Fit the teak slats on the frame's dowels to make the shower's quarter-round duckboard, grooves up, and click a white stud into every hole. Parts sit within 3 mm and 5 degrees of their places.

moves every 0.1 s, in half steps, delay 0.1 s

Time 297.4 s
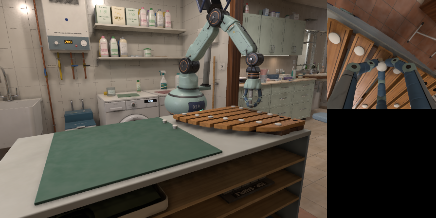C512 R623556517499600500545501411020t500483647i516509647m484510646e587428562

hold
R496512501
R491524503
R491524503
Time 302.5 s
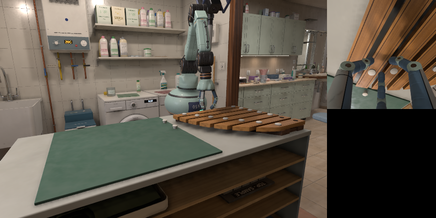C512 R553554501502600496545496411039t500472647i524514647m476513646e552422557

R395500484501500504500
R393500486
R395500484502500502500
R395502484504500503500
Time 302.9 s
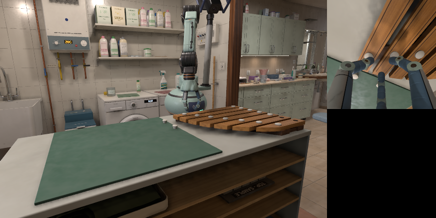C512 R528553497501600497545497411039t500472647i524514647m476513646e539425553

R395508484
R399518485502500502500
R415526488
R439526492
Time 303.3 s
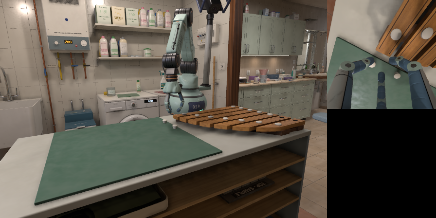C512 R508555494501600499545499411039t500472647i524514647m476513646e530429550

R462518496
R484508497
R498502500502500502500
hold
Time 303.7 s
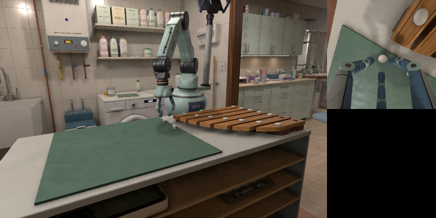C512 R499559493500600500545499411039t500472647i524514647m476513646e525433548

hold
hold
R506520499
R508538499
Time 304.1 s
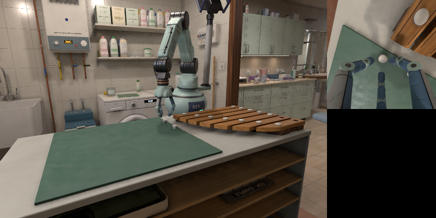C512 R499560493500600500545500411039t500472647i524514647m476513646e525434547

R506540499
R502530500
R500518500
R500506500
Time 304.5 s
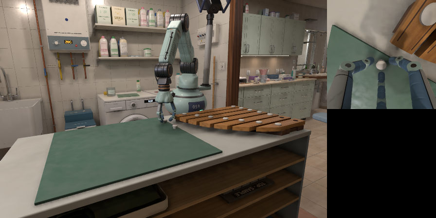C512 R500567493500600501545501411039t500472647i524514647m476513646e524437544

hold
hold
Rt500506500i495497500m504498500
R500498500
Rt500506500i495497500m504498500
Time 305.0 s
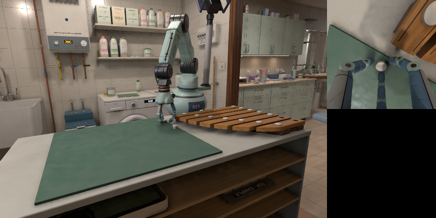C512 R500568493500600500545500411035t500475647i522513647m478513646e524438544

Rt500506500i495497500m504498500
Rt500506500i495497500m504498500
Rt500506500i495497500m504498500
Rt500501499i499499499m502499500
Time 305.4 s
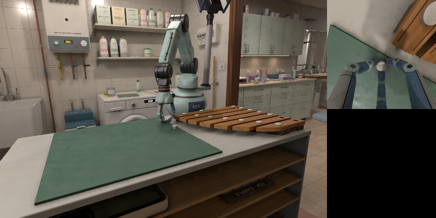C512 R500567493500600500545500411024t500481647i518510647m481511647e524438544

Rt500506497i492495496m507496497
Rt500512493i485491491m514492492
Rt500516492i480489488m519489488
Ri481489489m519489489
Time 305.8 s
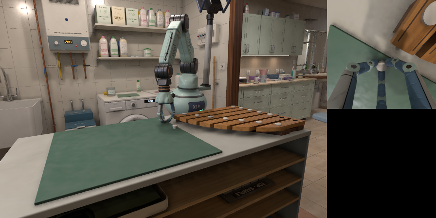C512 R500567493500600500545500411021t500483646i516509646m483510646e524438544

hold
hold
hold
R500474500
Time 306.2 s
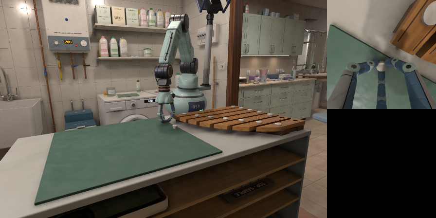C512 R500567493500600500545500411020t500484646i516509646m483510646e524438544

R506448501
R525434498
R550432494
R579450491
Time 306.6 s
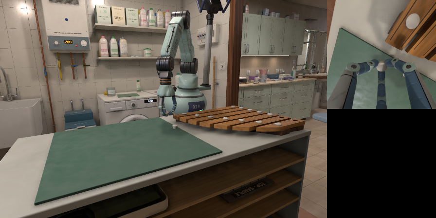C512 R503556493500600500545500411020t500484646i516509646m483510646e527432548

R599480488
R608496486
R612500484
R612500486
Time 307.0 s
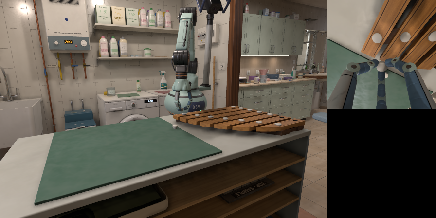C512 R528552490499600500545501411020t500484646i516509646m483510646e541427550

R612500486
R610500486
R610502486
R612502486
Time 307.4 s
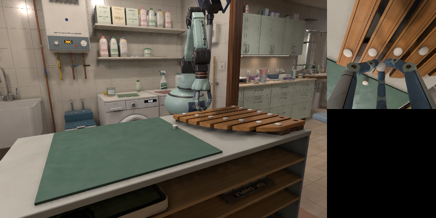C512 R549552487499600500545501411020t500484646i516509646m483510646e549428549

R610500486
R608500486
R612500486
R610502486
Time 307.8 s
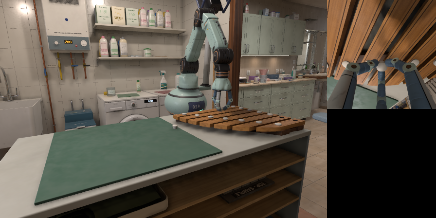C512 R576552484498600500545501411020t500484646i516509646m483510646e564431547

R610502486
R610500486
R612500486i481491489
R610500488
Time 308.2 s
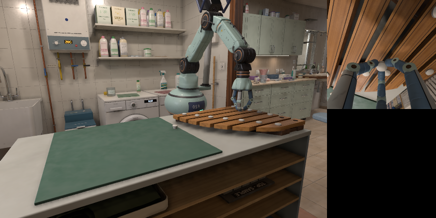C512 R600552480498600500545501411020t500484646i516509646m483510646e575437545

R610500486498500498500
R610500486
R610502486
R610508486
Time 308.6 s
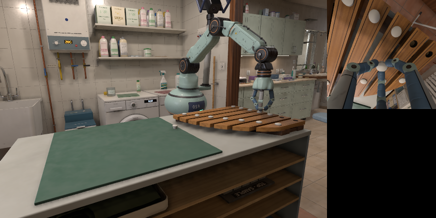C512 R624552477499600500545501411020t500484646i515509646m483510646e587447543

R606514487
R583518490
R558516494
R531508497500500498500i482490490
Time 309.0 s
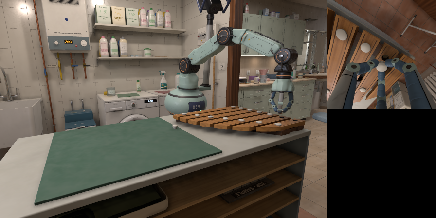C512 R641555475499600500545501411020t500484646i515509646m483510646e595458542

hold
hold
hold
hold
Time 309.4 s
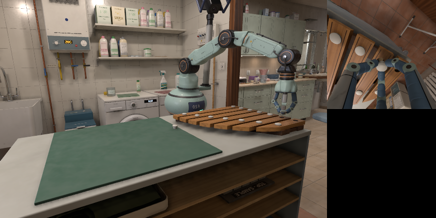C512 R644556475499600500545500411020t500484646i515509646m483510646e597461541

R496514499
R492526501
R494526501
R498520500
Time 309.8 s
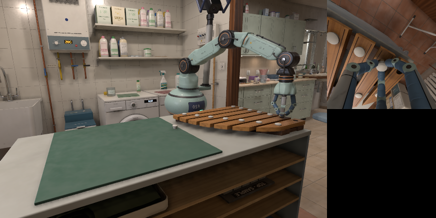C512 R643559475499600500545500411020t500484646i515509646m483510646e597462541

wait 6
R500502500
hold
hold
Rt500507497i491494496m510495495
Rt500499500i499500500m501500500
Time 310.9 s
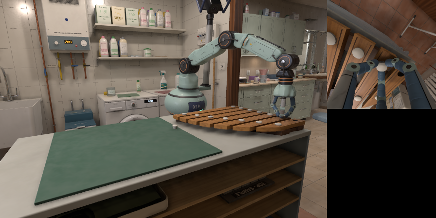C512 R642561475499600500545500411020t500484646i515509646m483510646e597463540

Rt500498500i502501500m498501500
Rt500496500i504502500m497502500
R500504500t500496500i504502500m497502500
hold
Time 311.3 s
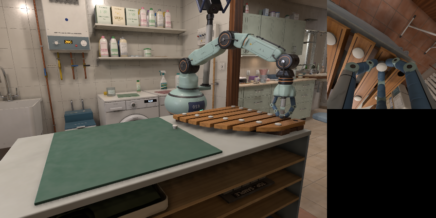C512 R642561475499600500545500411025t500481646i518511646m481511646e597463540

Rm497501500
Rt500497500i502502500m497501500
Ri502502500
Rt500497501i503502501
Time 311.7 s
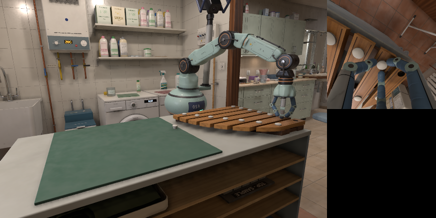C512 R642561475499600500545500411029t500478646i519511645m479512646e597463540

R502494500t500500501m498501501
R502478498498500500500t500501500
R506474487494500497500t500500499i501500501m501500501
R513484472487500492500t500499500
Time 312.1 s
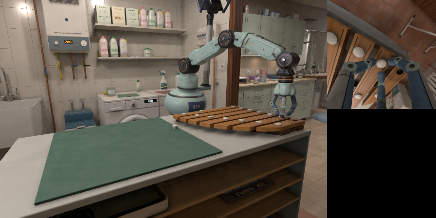C512 R643558474500600498545498411033t500478646i521513647m477513646e597461541

R513504470487500492500
R507522483492500497500t500499501
R503532494
R502540498t500499501
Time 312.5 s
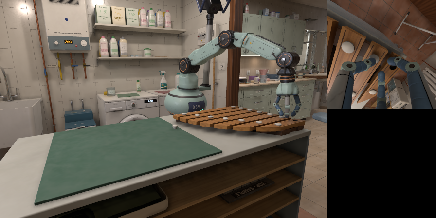C512 R645559470504600492545491411032t500477645i521513647m479512647e597463540

R502544498
Rt500496503
R505538493
Rt500493506
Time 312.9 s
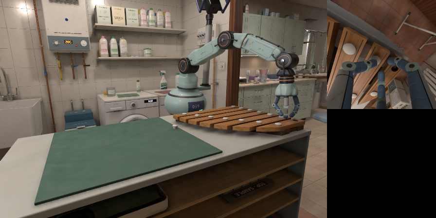C512 R644560471503600493545492411030t500480643i521513647m479512647e597464540

Rt500492506
R505524493t500487506i502501500m498502500
R505502493t500486506
R487484494t500485506m498501500
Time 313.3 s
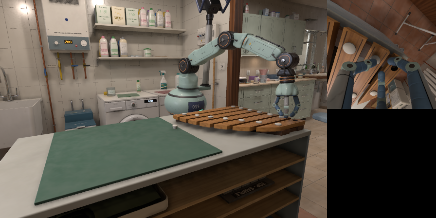C512 R645559470503600493545493411034t500477646i522513647m478513647e597463540

R450474498t500486505
R415474500t500494501m499500500
R396484501t500505498
R389496498t500508497
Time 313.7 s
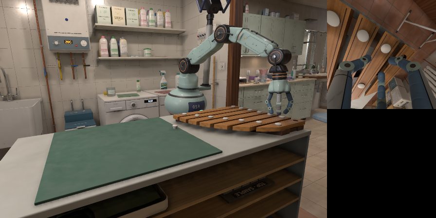C512 R629555470504600492545491411043t500466649i523514647m476514647e588451542

R391500498t500507497
R389500499
R391500500
R391500500
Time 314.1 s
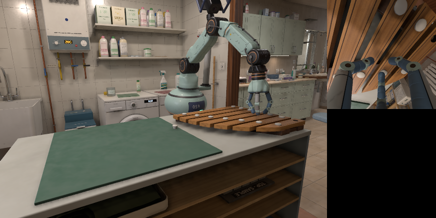C512 R608554470504600492545491411039t500472647i523514647m476514647e579444542

R391500498
R391500498
R391502500502500502500
R391500500
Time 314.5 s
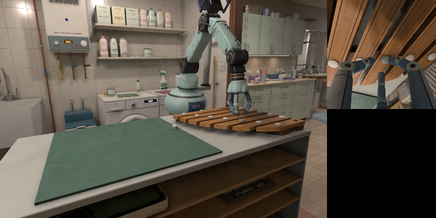C512 R581554469504600492545491411039t500473646i523514647m476514647e565438542

R389500499
R391500500
R389500499
R391500498
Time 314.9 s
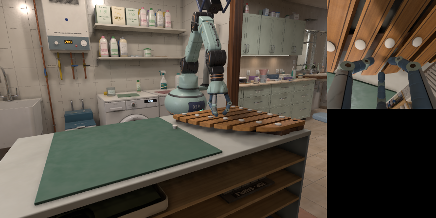C512 R557554469504600493545491411039t500473646i523514647m476514647e553436541

R389500499
R391500500502500502500
R389500499
R393508498
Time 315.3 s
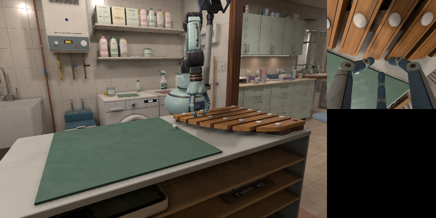C512 R533554469504600493545492411039t500473646i523514647m476514647e541437541

R393518498
R405524498
R429526500
R459520501
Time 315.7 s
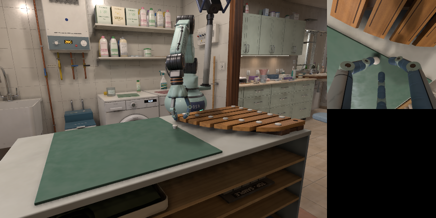C512 R515558469504600493545492411039t500473646i523514647m476514647e533441539

hold
R498500500
R500500500
hold
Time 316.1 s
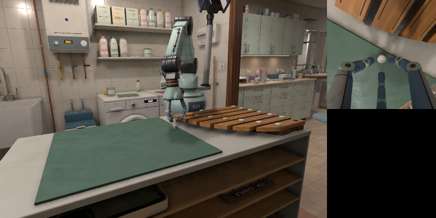C512 R511560469503600493545492411039t500473646i523514647m476514647e530443538

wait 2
R502518498
R505536497502500500500
R505538497
R502530498
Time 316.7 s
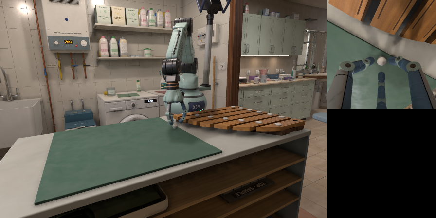C512 R512564469503600494545493411039t500473646i523514647m476514647e530445537

R500518500
hold
hold
hold
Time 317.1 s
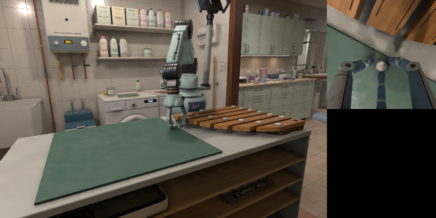C512 R512568469503600494545493411039t500473646i523514647m476514647e529448535

Rt500505500i495497500m505497500
hold
Rt500505500i495497500
Rt500505500i495497500m505497500
Rt500505500i495497500m505497500
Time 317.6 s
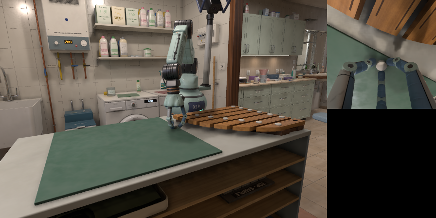C512 R512568469503600494545493411028t500478646i518511647m481511647e529448535

Rt500505500i495497500m505497500
Rt500501500i497498499m502499499
Rt500506497i491494495m509495495
Rt500512494i484490490m516491491
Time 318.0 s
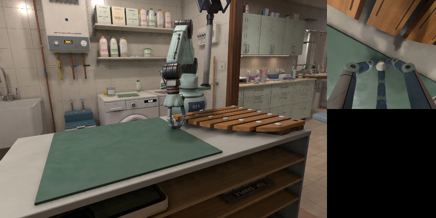C512 R512568469503600494545493411023t500480647i516510648m483510647e529448535

Rt500516492i480489487m519489488
Ri481490488
Rt500514493i481490489
Rm518490490
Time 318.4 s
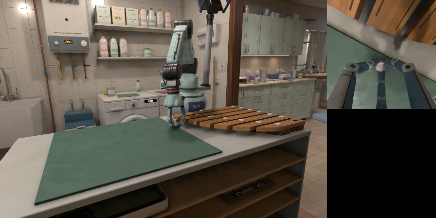C512 R512568469503600494545493411020t500481646i515508646m484509646e529448535

hold
hold
R502476500
R506450501
R522434500
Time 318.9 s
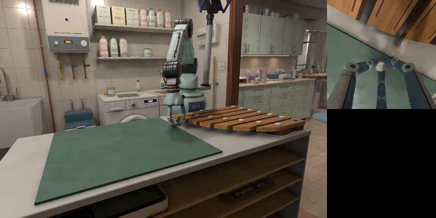C512 R512564468503600494545493411020t500481646i515508646m484509646e530446536

R543432499
R571450498
R594474496
R605492493
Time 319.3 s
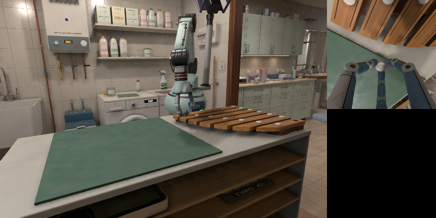C512 R524552468503600494545493411020t500481646i515508646m484509646e536438540

R605498493
R607500494500500498500
R609502494
R607502494
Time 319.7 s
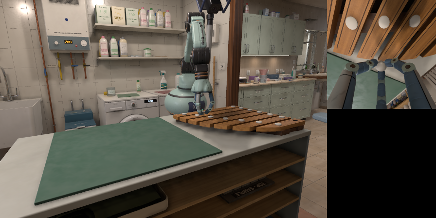C512 R547552467503600494545493411020t500481646i515508646m484509646e547437540

R609502494t500515493i482491490m518489490
R609500494
R606500496
R606500496
